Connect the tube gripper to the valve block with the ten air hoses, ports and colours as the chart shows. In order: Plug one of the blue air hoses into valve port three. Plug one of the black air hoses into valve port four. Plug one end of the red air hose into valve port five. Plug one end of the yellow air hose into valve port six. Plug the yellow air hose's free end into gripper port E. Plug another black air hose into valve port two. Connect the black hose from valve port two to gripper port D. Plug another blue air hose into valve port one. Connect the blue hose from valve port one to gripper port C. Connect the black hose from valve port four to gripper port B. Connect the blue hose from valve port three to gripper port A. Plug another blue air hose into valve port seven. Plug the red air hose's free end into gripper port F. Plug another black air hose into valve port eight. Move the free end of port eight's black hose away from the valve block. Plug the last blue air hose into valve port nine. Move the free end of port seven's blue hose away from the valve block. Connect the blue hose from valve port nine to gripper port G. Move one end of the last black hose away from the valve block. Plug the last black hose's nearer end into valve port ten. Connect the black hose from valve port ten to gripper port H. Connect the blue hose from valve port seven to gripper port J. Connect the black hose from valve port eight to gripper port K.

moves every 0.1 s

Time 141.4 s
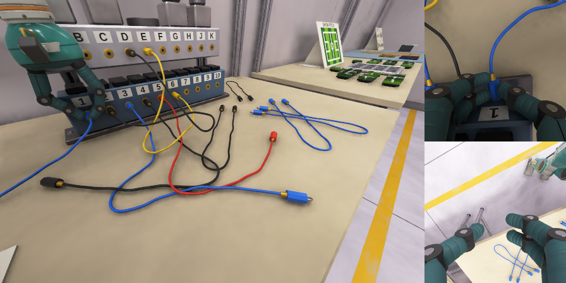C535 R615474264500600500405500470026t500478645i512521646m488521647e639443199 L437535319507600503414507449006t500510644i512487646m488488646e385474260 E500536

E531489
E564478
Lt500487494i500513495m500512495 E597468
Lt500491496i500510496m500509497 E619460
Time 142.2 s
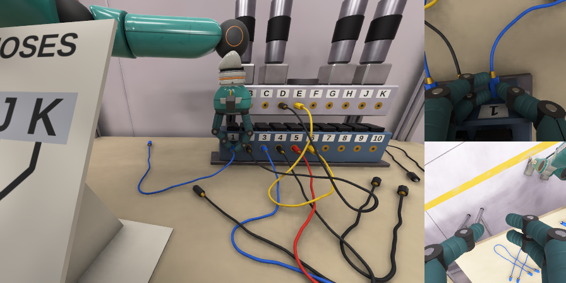C521 R613481176500600500410500543026t500478645i512521646m488521647e586450112 L520542338507600498402507521004t500509643i512486647m488488646e441481330 E543521

Lt500499500
hold
hold
hold
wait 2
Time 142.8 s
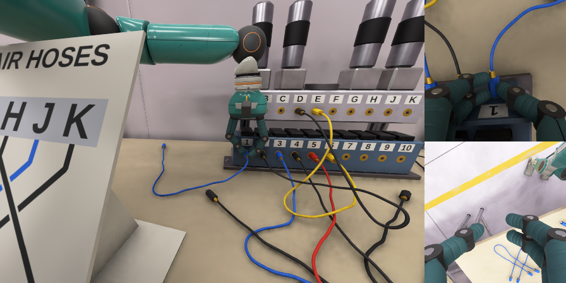C520 R610482171500600500412500547026t500478645i512521646m488521647e581450108 L525542337507600498404507525005t500509644i512486647m488488646e446481333 E546520

L500501506
L500502503
L500503500t500499500i500505499m500504499
L499503498i500504499m500503499
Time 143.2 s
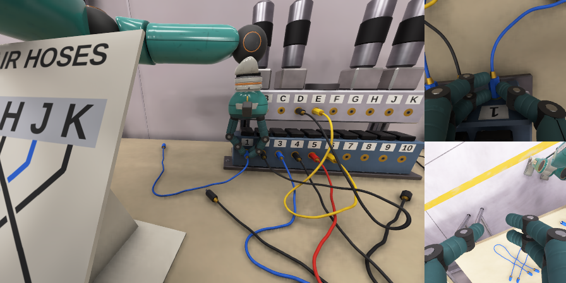C520 R610482171500600500412500547026t500478645i512521646m488521647e580450108 L525542336507600499403507525005t500510644i512486647m488489646e446481332 E546520

L499503498t500499500i500501500m500501500
Lt500501500i500499500m500499500
Lt500502500i500497500m500497500
Lt500503500i500496500m500496500
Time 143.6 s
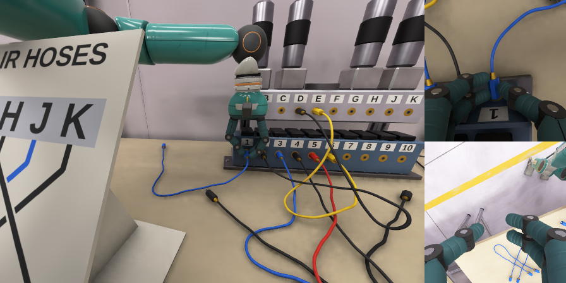C520 R610482171500600500412500547026t500478645i512521646m488521647e581450108 L525543336507600499403507524009t500511644i512484647m488487646e446481332 E546520

Lt500504500i500495500m500495500
Li500497500
Lt500503500i500499500
Lt500504501
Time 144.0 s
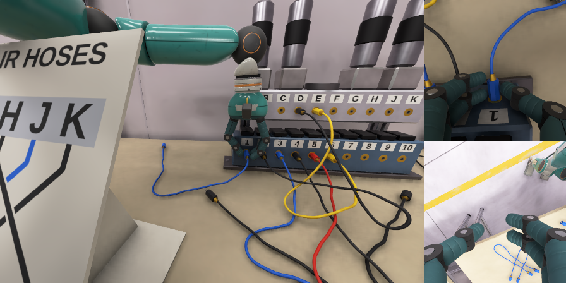C520 R610482171500600500412500547026t500478645i512521646m488521647e580450108 L525543335507600499403507524016t500515644i512481647m488483646e446482332 E546520

Lt500504501m500499500
L500498499
L500494494t500502501
L498488488
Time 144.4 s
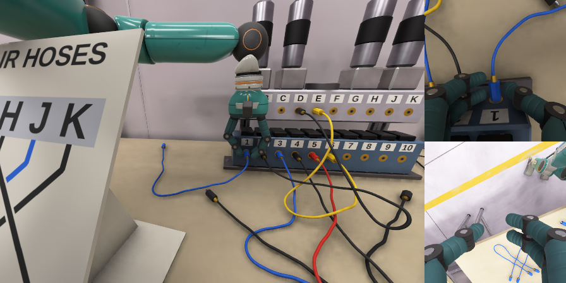C520 R610482171500600500412500547026t500478645i512521646m488521647e580450108 L525541334507600499403507524020t500519645i512481647m488482646e446481332 E546520

L494483483500499500500
L488480482500498500500t500501500m500499500
L476485490499496501500
L465492503499494501500t500501500i500499500
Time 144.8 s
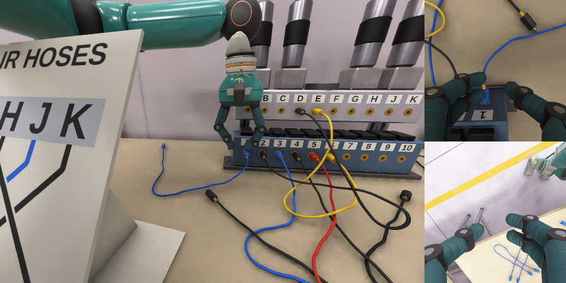C520 R610482171500600500412500547026t500478645i512521646m488521647e580450108 L517534329506600499402506520021t500520645i512481647m488481646e440477332 E546520

L456498516500492501500
L451501526500491502500t500501500m500499500e456482491
L451501532499490502500
L453500537500490501500t500501500
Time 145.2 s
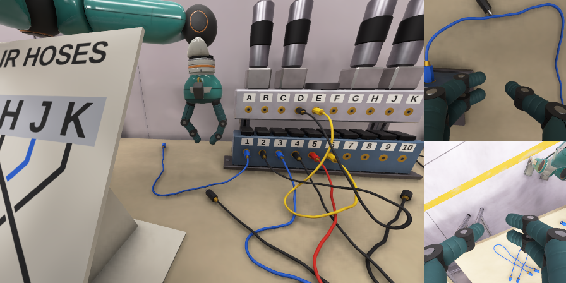C520 R610481171500600500412500547026t500478645i512521646m488521647e581450108 L496534341505600500400505506023t500521646i512480647m488480646e421470328 E546520

L455499541500491501500
L457499542500491502500t500501500i500499500m500499500
L458499543500490502500
L460499544500490501500i500499500
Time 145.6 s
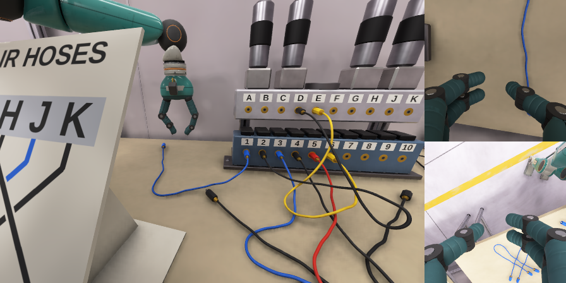C520 R610481171500600500412500547026t500478645i512521646m488521647e580450108 L476533359503600500400503491025t500522646i512480647m488480646e410465323 E546520

L460499545500491501500
L460499544500491502500t500501500i500499500m500499500
L461501543501491502500
L465504539501492501500
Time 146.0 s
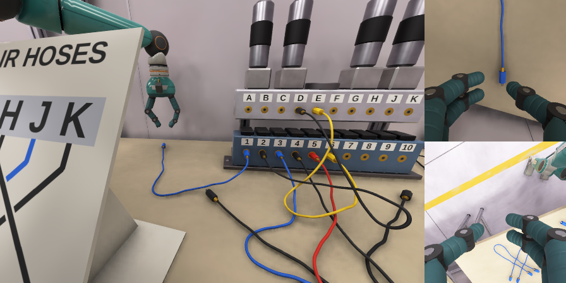C520 R610481171500600500412500547026t500478645i512521646m488521647e580450108 L459534379501600500403501478026t500522646i512479647m488479646e409465322 E546520

L473514530500494501500
L483522519500496501500
L493523509
L498519503e503504502
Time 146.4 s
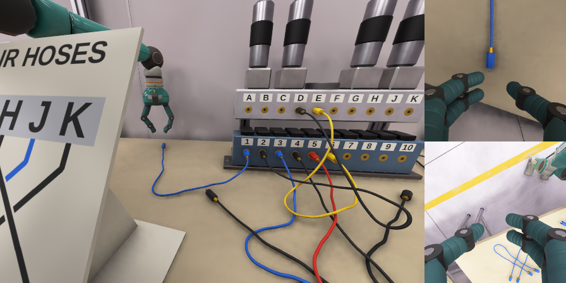C520 R610481171500600500412500547026t500478645i512521646m488521647e580450108 L452542386500600499404500473027t500523646i512479647m488479646e411470324 E546520

L501511500
L501503500
hold
hold
L503505495501501501500
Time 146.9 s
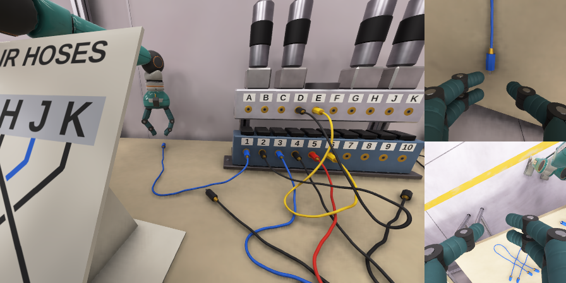C520 R610481171500600500412500547026t500478645i512521646m488521647e581450108 L452544386500600500404500473027t500523646i512479647m488479646e412470324 E546520

L506511490502501501500t500499500i500501500
L508519487502501501500t500496499i500504499m500503500
L509524487502501500500t500497500i500503500
L506523491t500496499i500503499m500503499
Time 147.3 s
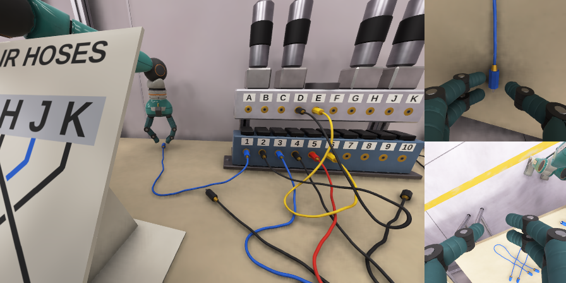C520 R610481171500600500412500547026t500478645i512521646m488521647e581450108 L456552381499600503403500474022t500520645i512481646m488481646e410471324 E546520

L502517497501500500500t500490497i500508498m500507498
L500509499t500497499i500502499m500502499
L499505499t500495498i500504499m500505499
Lt500506502i500496502m500497501
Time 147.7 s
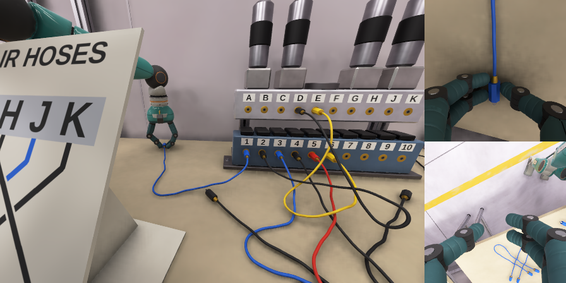C520 R610482171500600500412500547026t500478645i512521646m488521647e580450108 L456555380499600504403501474012t500514643i512486644m488485645e410473324 E546520

Lt500505502i500499502m500501501
Li500495502m500502501
hold
Lm500503501
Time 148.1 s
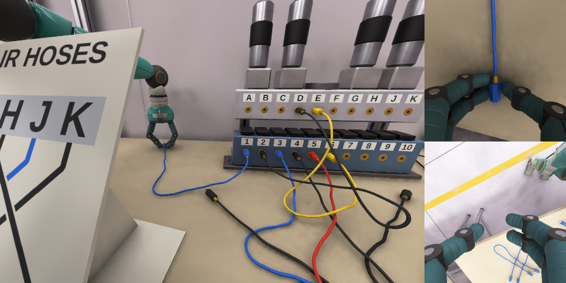C520 R610482171500600500412500547026t500478645i512521646m488521647e580450108 L457555380499600504403501474013t500516644i512485645m488486646e410473324 E546520

Lm500503501
Lm500504501
Lm500504500
Lt500502501m500505500
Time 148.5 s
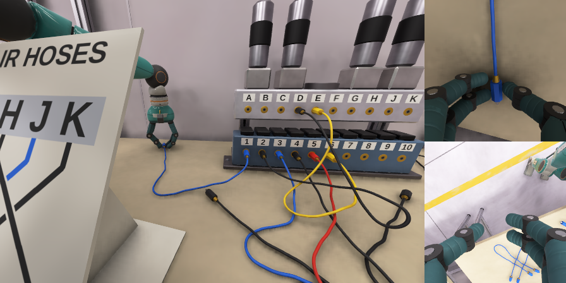C520 R610482171500600500412500547026t500478645i512521646m488521647e580450108 L457555380500600505403501474014t500517645i512483645m488489646e410473324 E546520

Lm500500501
Lt500495499i500503500m500504499
Lt500487495i500508498m500509496
Lt500482492i500513496m500513494
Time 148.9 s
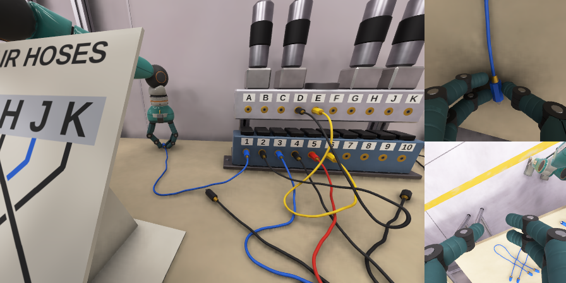C520 R610481171500600500412500547026t500478645i512521646m488521647e580450108 L457555380499600505403501474010t500515644i512485645m488490646e410473324 E546520

Lt500485493i500510497m500514494
Lt500485493i500509497
hold
hold
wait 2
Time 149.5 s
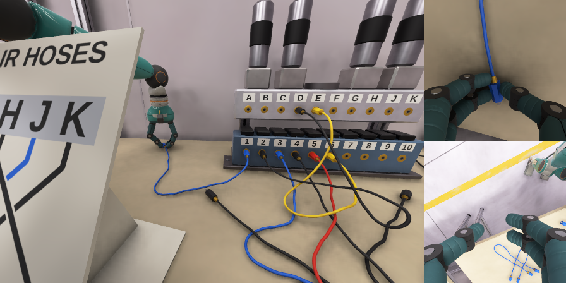C520 R610481171500600500412500547026t500478645i512521646m488521647e580450108 L457555380500600505403501474007t500513644i512488644m488490646e410473324 E546520

L497496499
L498486498
L505471494500501500500
L511461486500502500500
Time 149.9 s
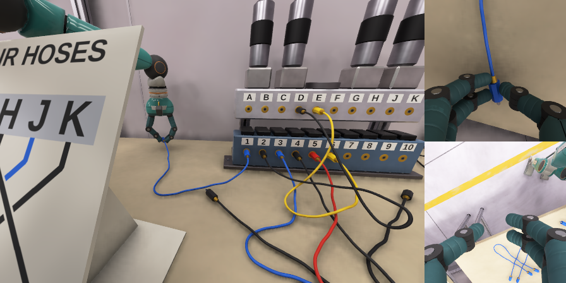C520 R610481171500600500412500547026t500478645i512521646m488521647e581450108 L458547378499600504403500475007t500513644i512488645m488490646e409469323 E546520

L519461474500503500500
L526464463499504500500
L529466459499504499500
L530466458500505499500
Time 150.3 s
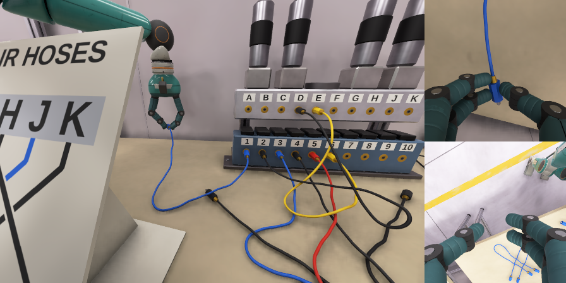C520 R610481171500600500412500547026t500478645i512521646m488521647e580450108 L469530362500600505402501481007t500513643i512488645m488490646e406461320 E546520

L529466459500505499500
L530466458499504499500
L530467458499504499500e512494505
L530467459499505500500
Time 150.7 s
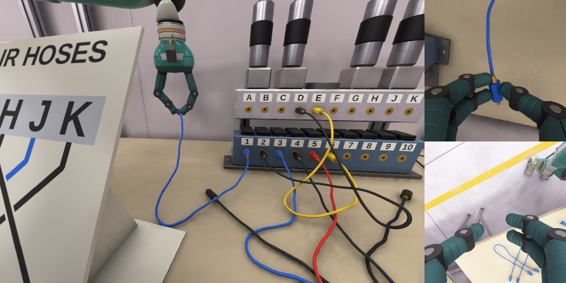C520 R610481171500600500412500547026t500478645i512521646m488521647e581450108 L483515344502600505401502488007t500513643i512488645m488490646e408458321 E546520

L531466459499505499500
L531467460499505499500
L532468460500505499500
L534469460500505499500
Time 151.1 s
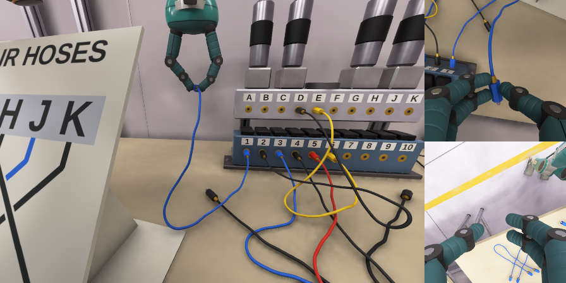C520 R610481171500600500412500547026t500478645i512521646m488521647e581450108 L497500326504600505400504496007t500513643i512488645m488490646e419458326 E546520

L537470461499505499500e546496512
L540472463499506499500e550488508
L543478468499507499500e551483503
L546486474499507499500e549483500
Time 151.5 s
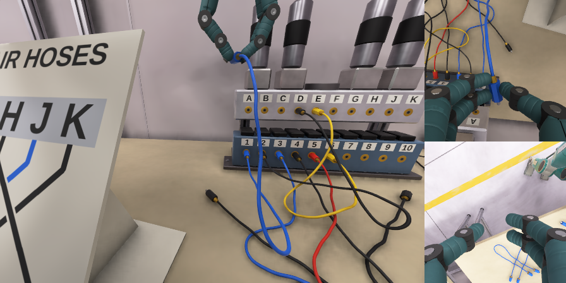C520 R610482171500600500412500547026t500478645i512521646m488521647e580450108 L515489310505600503400505506007t500513643i512488645m488490646e441454330 E546520

L545497487500507498500e542490498
L542511501500507498500e535504499
L538525517499506498500e526515501
L534536528499505499500e520521502
